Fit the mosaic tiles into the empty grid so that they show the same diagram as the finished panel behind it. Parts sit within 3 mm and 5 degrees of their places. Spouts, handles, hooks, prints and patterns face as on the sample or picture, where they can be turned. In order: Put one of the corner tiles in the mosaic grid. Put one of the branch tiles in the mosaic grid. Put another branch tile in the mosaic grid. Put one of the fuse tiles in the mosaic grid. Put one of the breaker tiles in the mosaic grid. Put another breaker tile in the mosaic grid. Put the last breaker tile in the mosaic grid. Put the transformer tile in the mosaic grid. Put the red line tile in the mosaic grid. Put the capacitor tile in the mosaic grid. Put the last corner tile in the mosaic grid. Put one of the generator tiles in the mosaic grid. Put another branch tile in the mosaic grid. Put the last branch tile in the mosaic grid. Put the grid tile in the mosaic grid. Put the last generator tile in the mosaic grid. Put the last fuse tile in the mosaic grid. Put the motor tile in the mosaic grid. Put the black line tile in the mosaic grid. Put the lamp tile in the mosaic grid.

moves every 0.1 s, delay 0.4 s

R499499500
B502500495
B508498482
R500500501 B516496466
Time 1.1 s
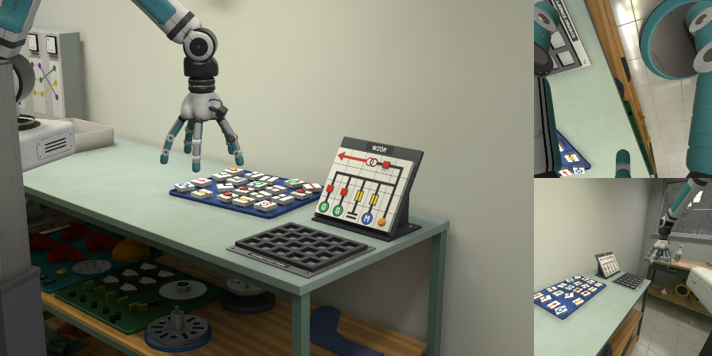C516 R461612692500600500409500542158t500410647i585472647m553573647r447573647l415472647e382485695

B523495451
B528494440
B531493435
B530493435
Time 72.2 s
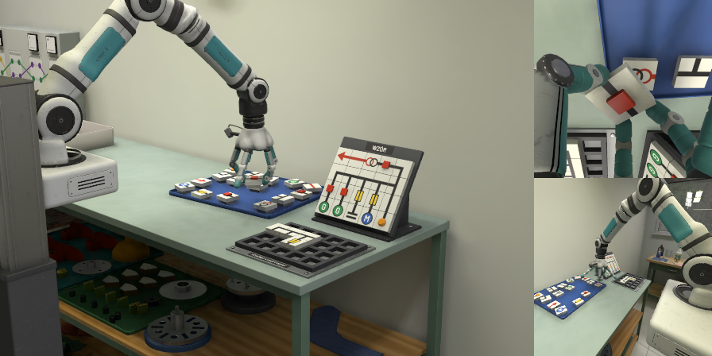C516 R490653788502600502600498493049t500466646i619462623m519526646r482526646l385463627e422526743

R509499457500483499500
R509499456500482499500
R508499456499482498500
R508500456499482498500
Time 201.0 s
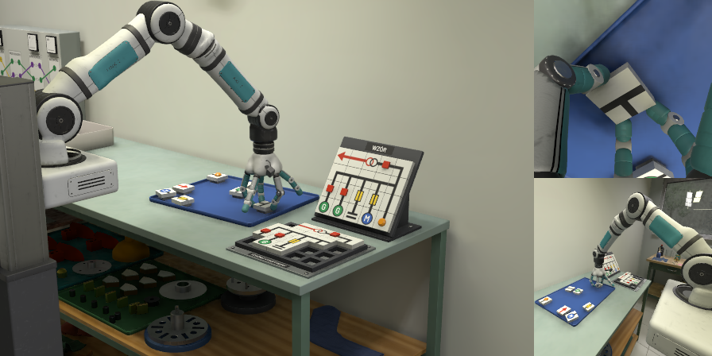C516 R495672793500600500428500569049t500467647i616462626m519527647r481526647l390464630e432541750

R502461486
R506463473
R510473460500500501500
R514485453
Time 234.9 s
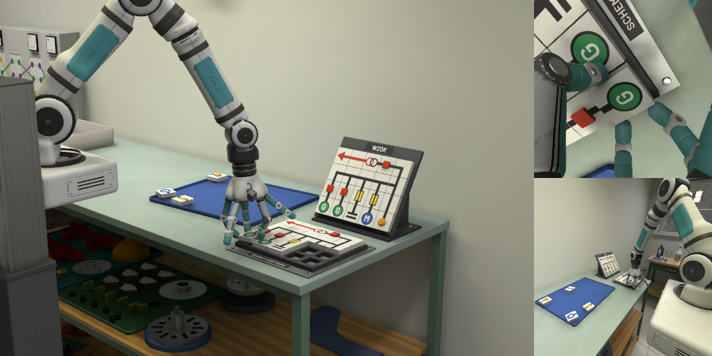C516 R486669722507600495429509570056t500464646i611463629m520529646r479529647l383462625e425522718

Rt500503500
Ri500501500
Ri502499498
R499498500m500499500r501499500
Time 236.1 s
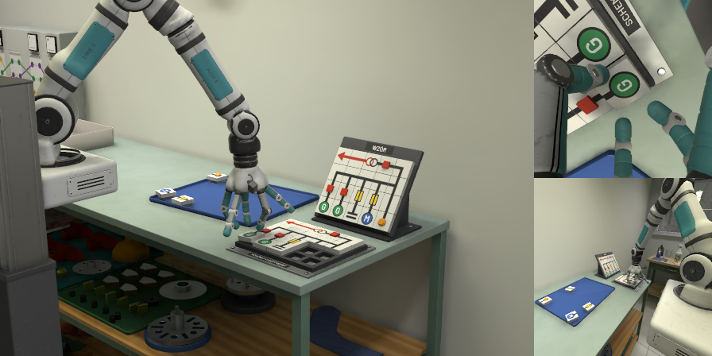C516 R486663722503600498429504570047t500468646i611464631m519526646r482525647l387464629e422519716

R499501499t500513494i499500500m494491495r507490494l504501504
R499502499t500501500i502499498m499499500r501500500l501500500
R499503499t500505498i501500499m497496498r503495498l501500501
R499504500t500495504i504499496m502503503r497504503l498499498
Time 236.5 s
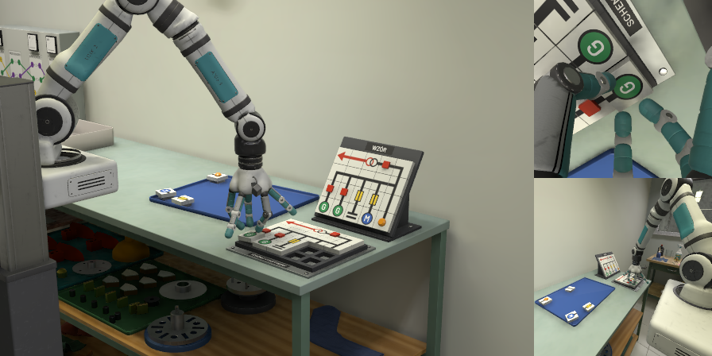C516 R487664722500600500429500571031t500476646i611464631m514520647r486519647l387464629e424521715

R499505500t500496502m502502502l496499496
R499508499t500496502l498499498
R499512499i502499498l499500499
R499516499t500498501
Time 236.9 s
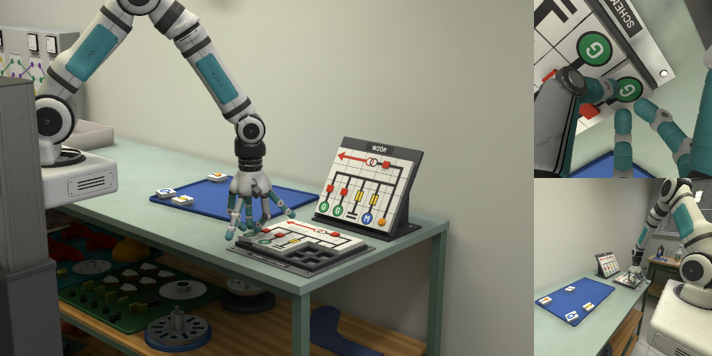C516 R487665722500600500429500571019t500483644i610464632m511515644r490514645l390464632e425521715

R499513500
Ri504499496m501502501r498502501l498499498
Rt500497502m502503502r498502502
Rr498503502
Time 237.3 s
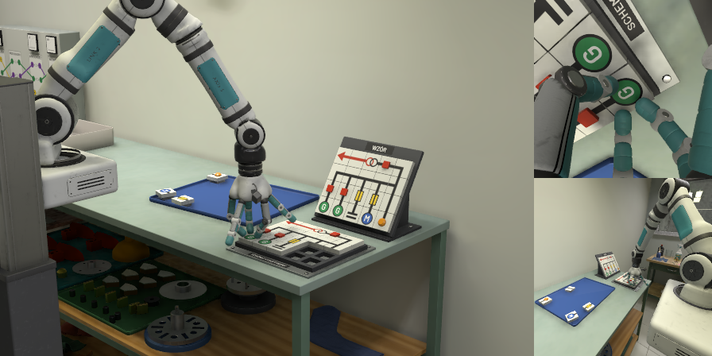C516 R487668722500600500429500571025t500480646i609464632m512516646r488516646l388464630e427523716

R498511499i503499498m502503502l499500499
R498504499t500493502m504506502r496505502
R497494501t500486502m508511502r492510502
R493477508t500482501i502499498m510514501r490514501
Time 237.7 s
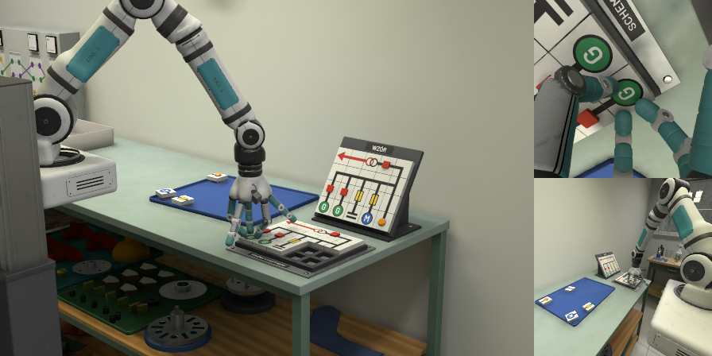C516 R487668722501600500429501571024t500480645i610464632m512516645r488517645l387463629e428523716

R488464518r492511500
R480469531m504506500l498499498
R474483542500501500500
R471493547r499501500
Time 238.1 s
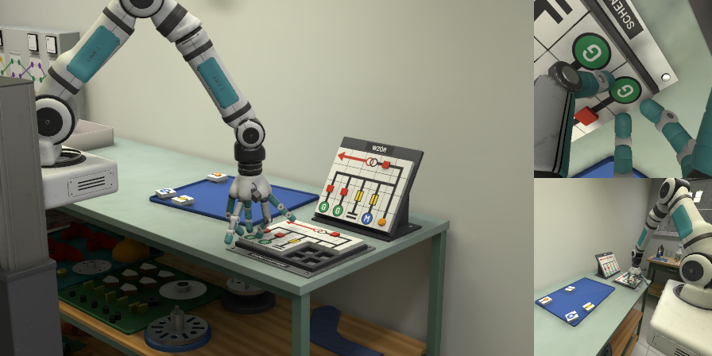C516 R486666723500600500429500571041t500471647i612464630m517523647r484523647l389464631e427523716

R471497548501501501500
R471499548501502501500
R471500547
R471500547501501500500
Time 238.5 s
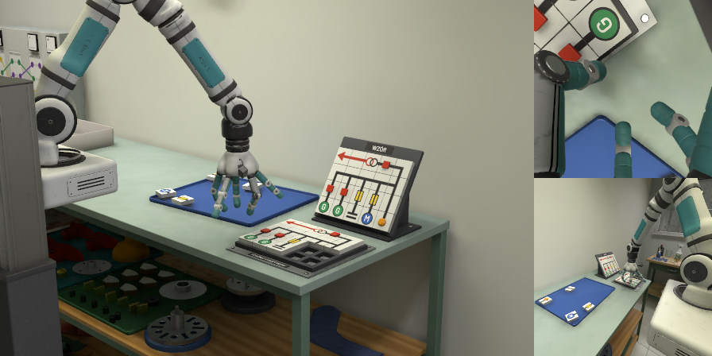C516 R477656738501600500430501571060t500462646i613463629m522531646r478531646l387463629e415515720

R471499548501501500500
R472499548501502500500
R472499547
R471499547501501501500
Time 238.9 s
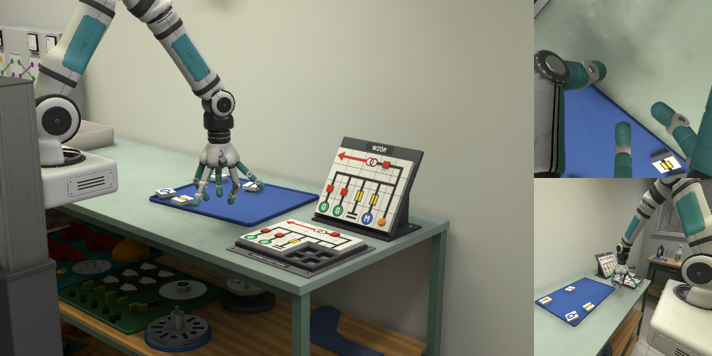C516 R465656759500600500431500573060t500462646i613463629m522531647r477531646l387463629e409513728

R471500547501502501500
R472501547
R472504547501501500500
R474511543
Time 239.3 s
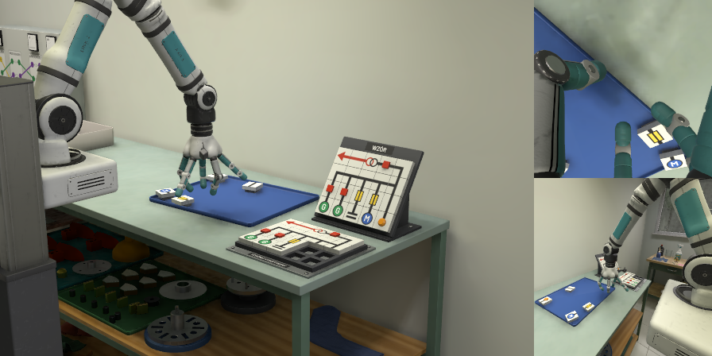C516 R452655780501600500433501574060t500462646i613463629m522531647r477531646l387463629e404513737

R478519537
R487522521
R496519506
R500510499
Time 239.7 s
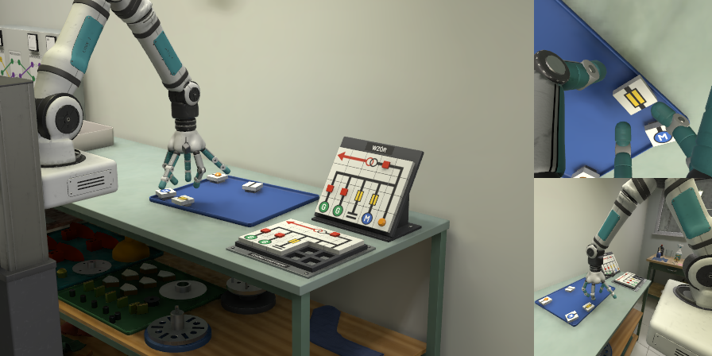C516 R439657801501600500435501576060t500462646i613463629m522531647r477531646l387463629e400516746

hold
R500499498500501500500
R500499499
hold
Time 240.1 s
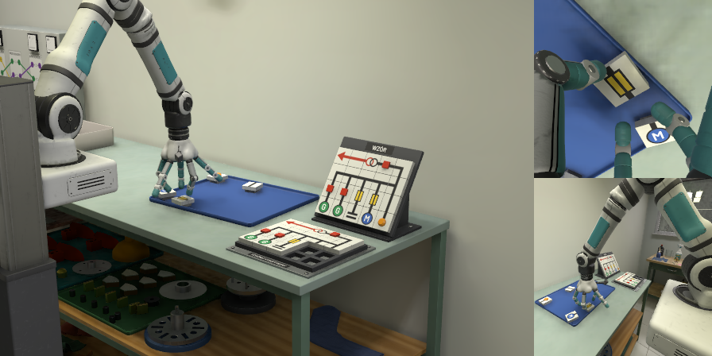C516 R435666809500600500435500576060t500462646i613463629m522531647r477531646l387463629e401522756

hold
hold
R501499498
R501499497
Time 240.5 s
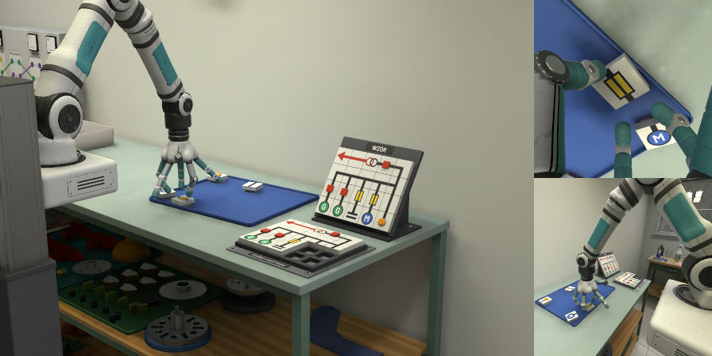C516 R435666809500600500435500576060t500462646i613463629m522531647r477531646l387463629e401522756

hold
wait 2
R500505500
R501510500
R501512500500499500500
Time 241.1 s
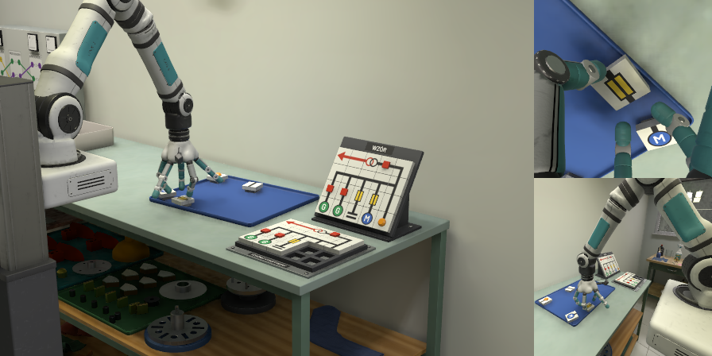C516 R435666808500600500436500576060t500462646i613463629m522531647r477531646l387463629e401522756

R500510499
R500507498
R500504498
R500501499
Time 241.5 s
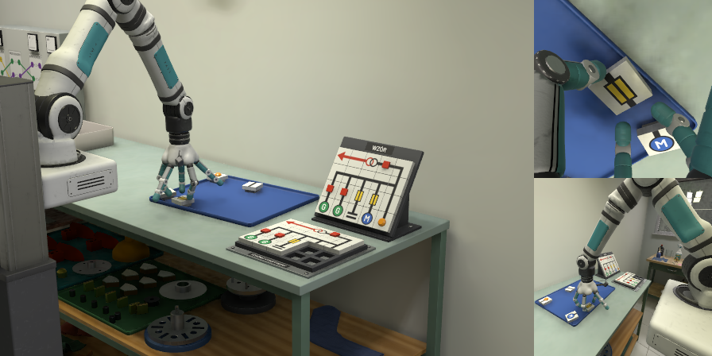C516 R435669809500600500435500576060t500462646i613463629m522531647r477531646l387463629e402523758

hold
hold
hold
Rt500506500i501500499m497495500r503495500l496499496
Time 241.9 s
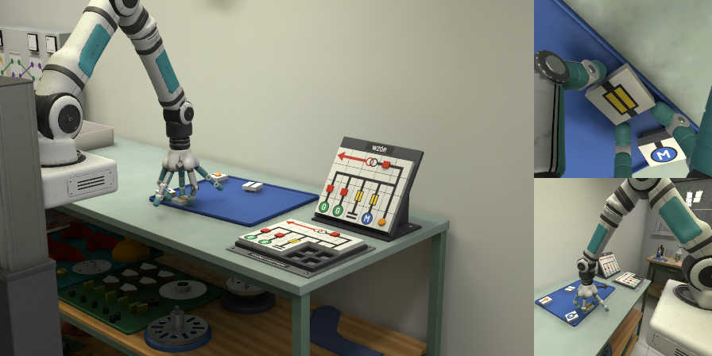C516 R435672809500600500435500576060t500462646i613463629m522531647r477531646l387463629e403526760

hold
Rt500504500r503496500
Rt500502500
Rt500503500i499500500m498497500r503497500
Rt500505499m497496499r504496499
Rt500506499i498501501m496495499r504494499
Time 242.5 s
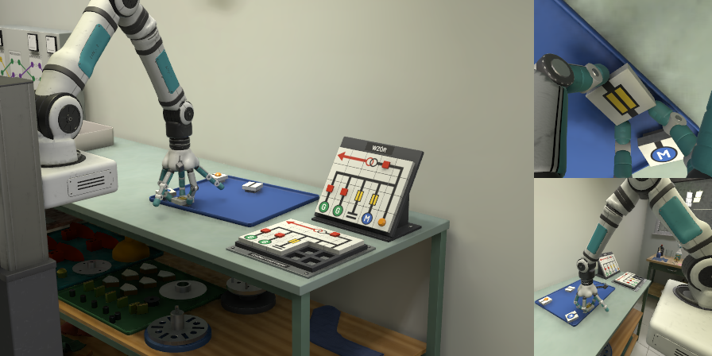C516 R435672809500600500435500576053t500466647i614463628m520528647r479528647l384462626e403526760

Rt500506498m496494498r503494498
Rt500507498r502493498
Rt500508497m497494497r502493497
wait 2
R500491499
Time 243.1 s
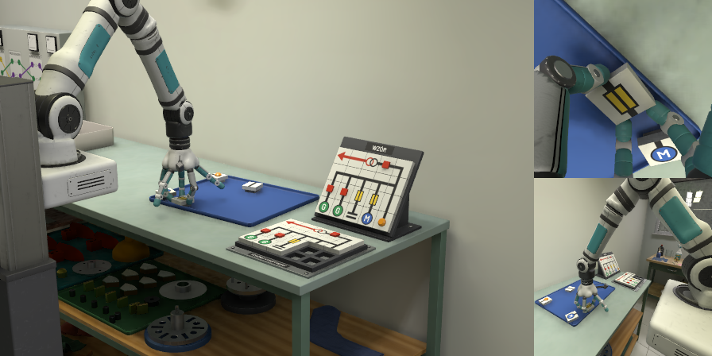C516 R435672809500600500435500576049t500467647i611464630m519527647r482527647l383462625e403526760

R501481498
R504468493501501500500
R509460486500503500500
R519464475500507500500
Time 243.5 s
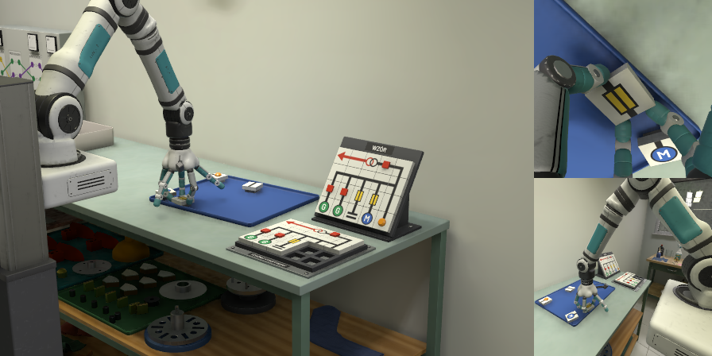C516 R435672809500600500435500576049t500467647i611464630m518526646r481526647l383462625e403526760

R528474466500510500500
R532486460500513500500
R533494459501516500500
R533498458501518500500
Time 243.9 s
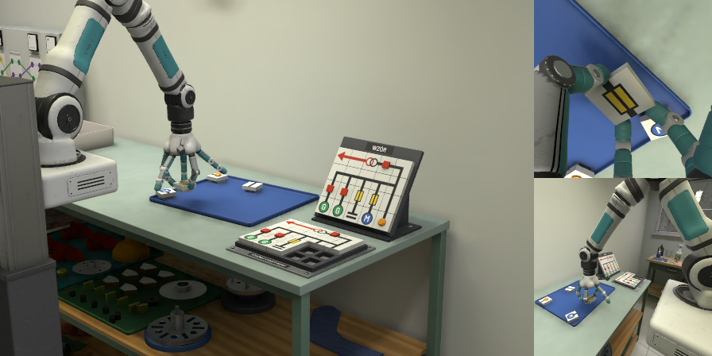C516 R438658805501600500437500578049t500467647i611464630m518526646r481526647l383462625e400519752

R533498458500518499500
R533499459500518499500
R533500459500518499500
R533500459500518499500
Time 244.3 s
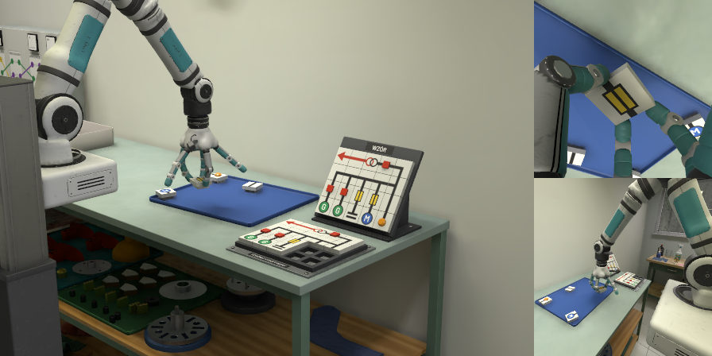C516 R452653788500600502456499590049t500467647i611464630m518526646r481526647l383462625e402514741

R533499459501518499500
R533499459501518500500
R533499459501518500500
R533500459500518500500
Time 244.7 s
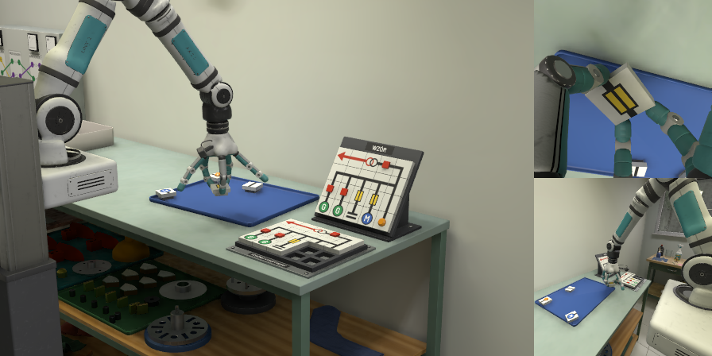C516 R467653771501600502482498598049t500467647i611464630m518526646r481526647l383462625e408514734

R532499459500518499500
R532499459501518499500
R532499460501518499500
R532500459501518500500
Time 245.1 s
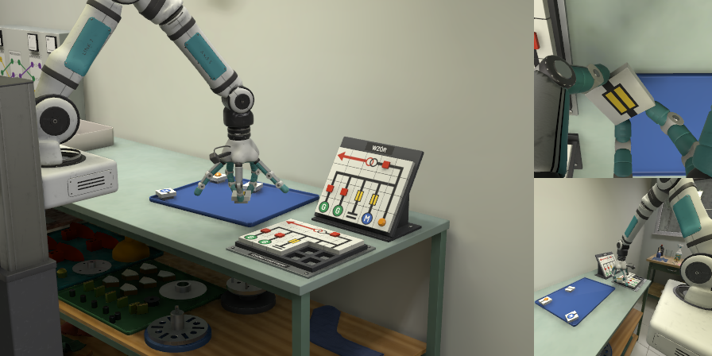C516 R482653753502600504509496599049t500467647i611464630m518526646r481526647l383462625e414516727

R532499460501518500500
R533499460501518500500
R533500459500518500500
R532504459500516500500
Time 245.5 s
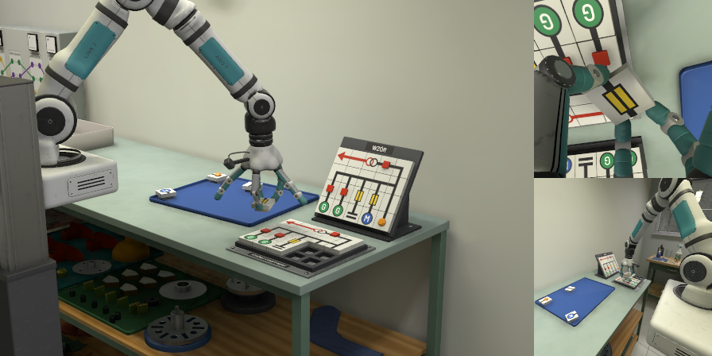C516 R496653736503600504536495593049t500467647i611464630m518526646r481526647l383462625e421519720

R531509460501514499500
R527520466501510499500
R520529474500506499500
R510527486500503499500
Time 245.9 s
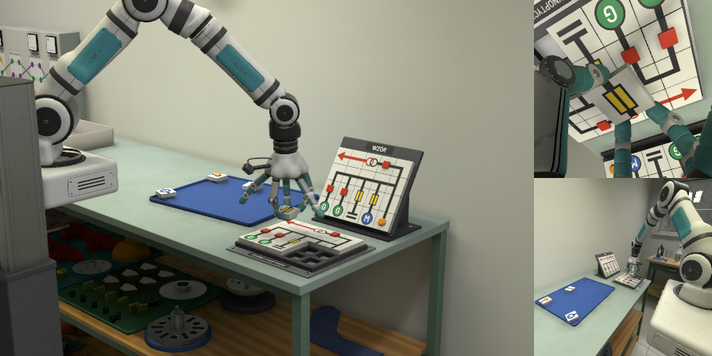C516 R511653718504600505560494580049t500467647i611464630m518526646r481526647l383462625e429525713

R502519496
R499509500
R498502501499500500500
hold
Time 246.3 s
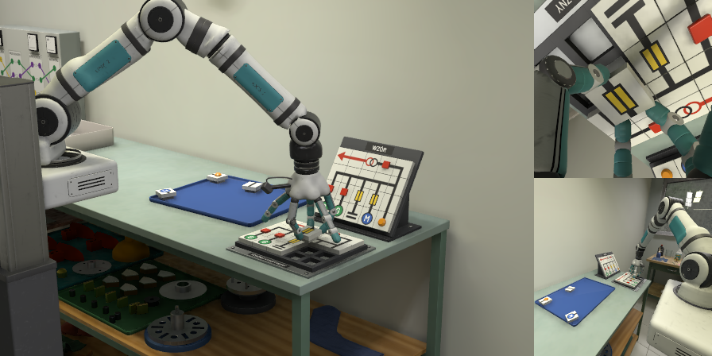C516 R522663705504600506570493571049t500467647i611464630m518526646r481526647l383462625e439535706

R499499500
hold
R498500500499499500500
R497501501498499500500
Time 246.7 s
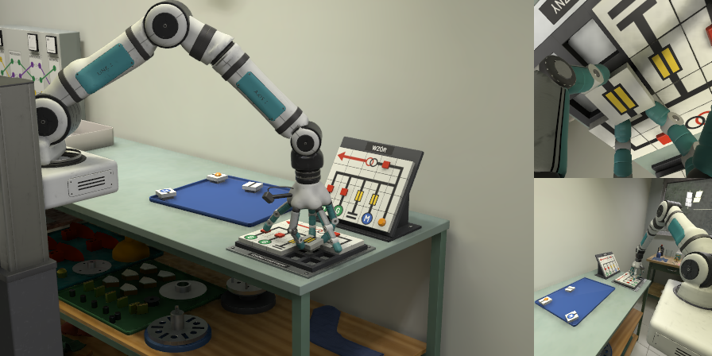C516 R523667705504600505570493571049t500467647i611464630m518526646r481526647l383462625e442538706

R498502501498499500500
R498503501
hold
hold
Rt500502499m502500501r500501500
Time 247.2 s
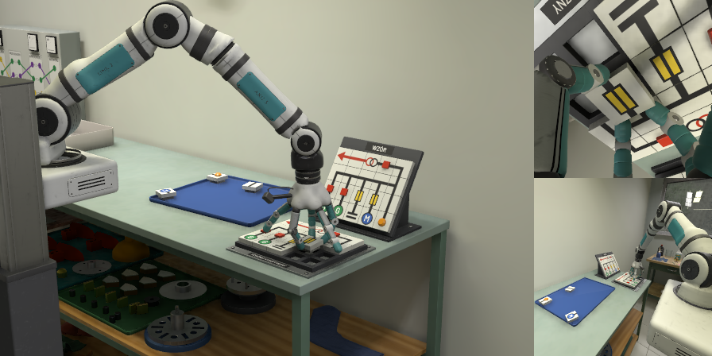C516 R522668705504600504570494572049t500467647i611464630m518526646r481526647l383462625e442538706

R499500500t500503498m504501501r499502500
Rt500503498m503500501r500501500
Rt500501500m501500500r500499500
Rt500500501m499500500
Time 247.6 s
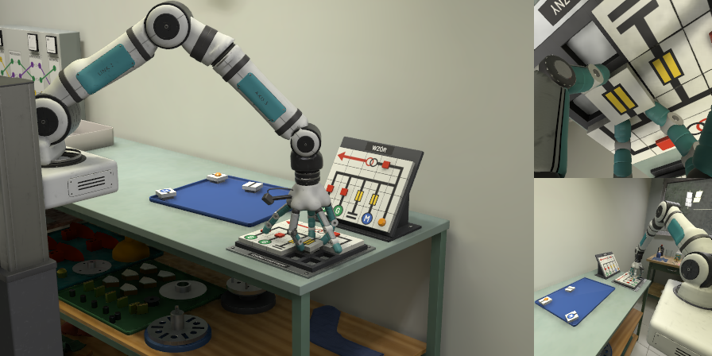C516 R522668705504600503569495572049t500466647i611464630m518526646r481526646l383462625e442539706

Rt500499501
Rm500501500r499500500
Rt500499500
Rt500497499m502504500r498502500
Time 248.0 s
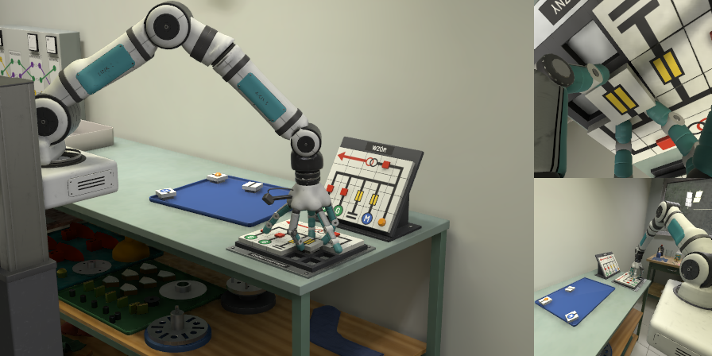C516 R522668705504600503569495572051t500466647i611464630m519527646r481528647l383462625e442539706

Rt500494499m505507500r495506500l501500501
Rt500496499m506508501r494507500l503501503
Ri500500501m506508501r495507500
Rm505506501r496505500l503501503
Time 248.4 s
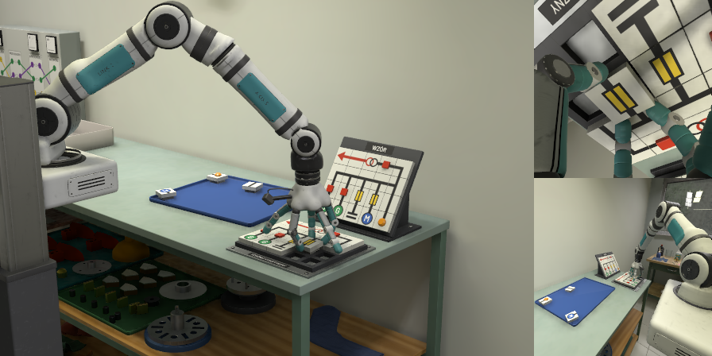C516 R522668705504600503569495572052t500464648i611464630m519527646r480527647l383462625e442539706

Ri500500501m505505501r500501500
Ri501499499r502498500
hold
hold
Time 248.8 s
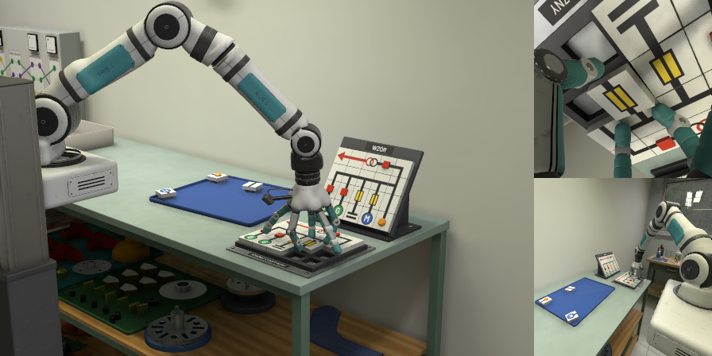C516 R522668705504600503569495572065t500459647i611464630m523533646r475533646l386463627e443539706

R498489500t500504500m501499501r501499500
R497481500t500507500m498495501r503496500
R499484500499501502500t500510500m494491500r505494500
R500493501497502504500t500510500m493490500r506492500
R501499501498501503500t500511500m493490500r507491500
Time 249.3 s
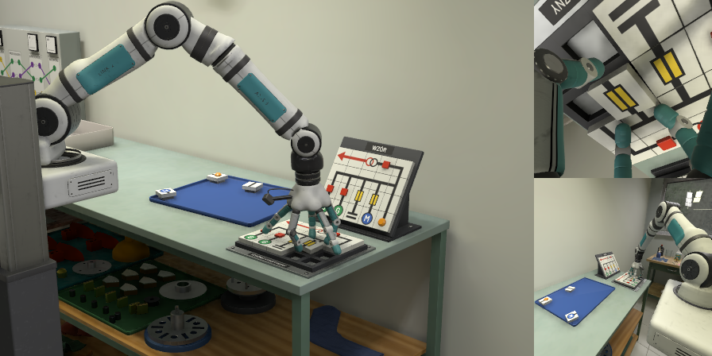C516 R522668705504600503569495572066t500459647i612463629m523534646r476533646l387463629e443539706

R500501500t500505500m493490500r507491500
Rt500505500m497495500r503496500
R498500500t500503500m497496500r502496500
R498501500t500505498i499500501m498497498r501497498l501500501
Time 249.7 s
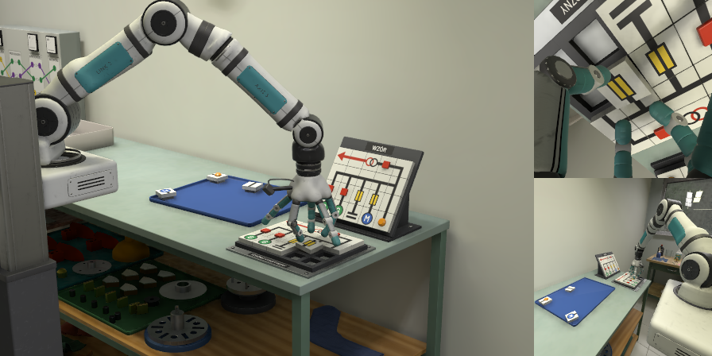C516 R522663705501600501570499571050t500469647i613463629m520528647r480528646l387463629e441537707

R499502500t500511494i496501504m493491495r506491495l505501504
R499502500t500500501i501500500m499499500r501499500l501500500
R499503500t500503499i499501501m498497499r502498499l501500501
R499505500t500507497i497501502m496494497r504495498l504502504
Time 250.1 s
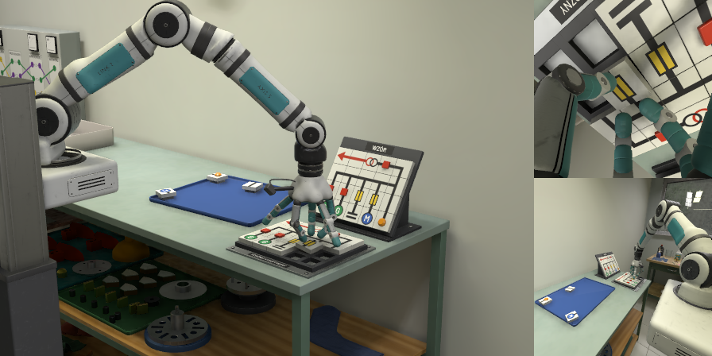C516 R522664705500600500570499571032t500477647i613463629m515520647r486520647l387463629e442538707

R499508500t500496502i502499498m502503502r499502502l498500499
R498512500t500493503i504499496
R498515500t500491504i504499497m505507504
R497515500t500490505i504499497m506509505r497504502
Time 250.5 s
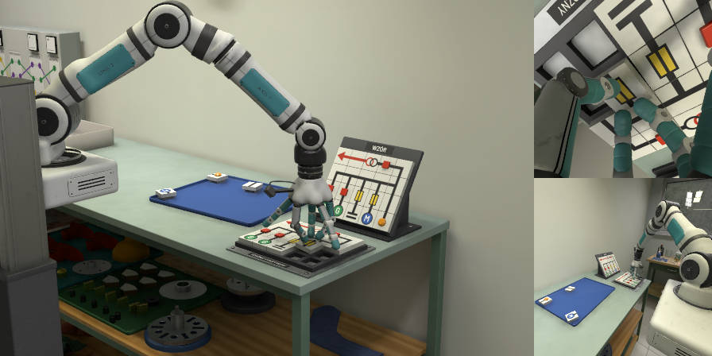C516 R522665705500600500570499571022t500482645i611464630m511515645r488516645l389464630e442539707

R497511500t500491504
Rt500490504i502499498m505508504r496505503
Rt500489505m506509504r495505503
R497510500t500486506i501500499m508512505r493508504
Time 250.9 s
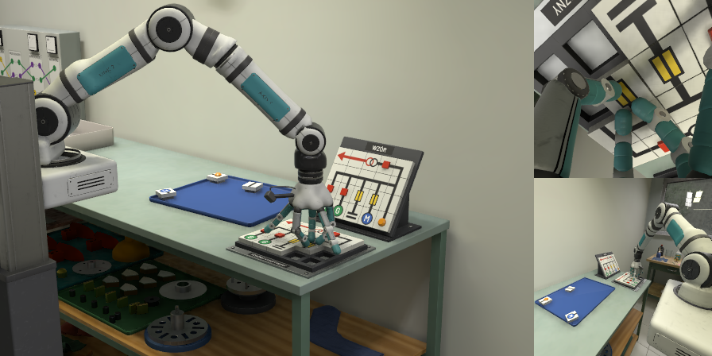C516 R523669705501600500570499571019t500483644i610464632m510514644r490515644l388464630e444541707

R497503500t500481506m510516505r490512504
R496493501t500475505m513520504r487517504
R492478507t500473503m514521502r487518502
R486465515500501500500t500486499r493510499
R476469527t500500498m502501499r499502499
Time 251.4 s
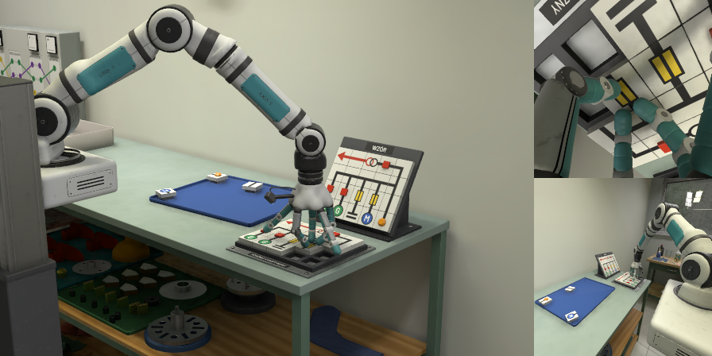C516 R523668705501600500570499571023t500481644i613463629m512516645r488516645l388464630e444541707

R468481537500502500500t500507499m497495499r502498499
R465491542500503500500t500506499
R465496543500503501500m498496499
R465499543500503501500
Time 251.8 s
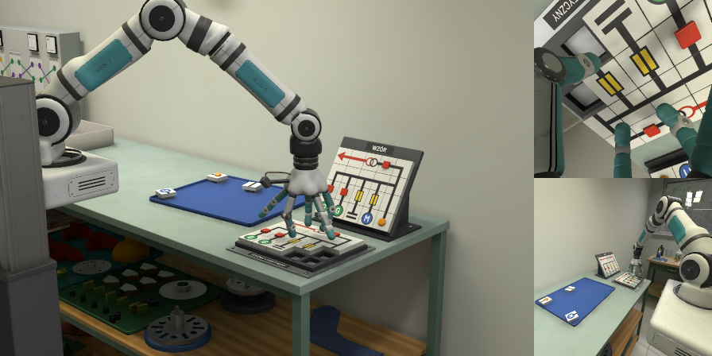C516 R519659709501600500571499570073t500454648i613463629m526538648r475533647l388464630e439535709

R464499542500503500500t500501500
R464499542501503500500
R465499542501503500500
R465500542501503501500
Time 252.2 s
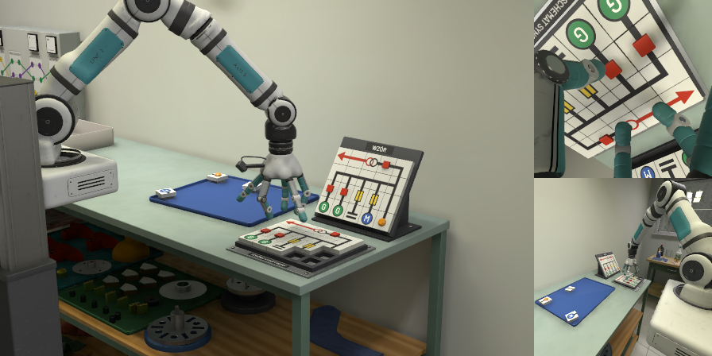C516 R504655728500600500574500567062t500461647i613463629m523532647r477531647l388464630e430525717

R465499542501503501500
R465499542500503500500
R465499542500503500500
R465500542501503501500
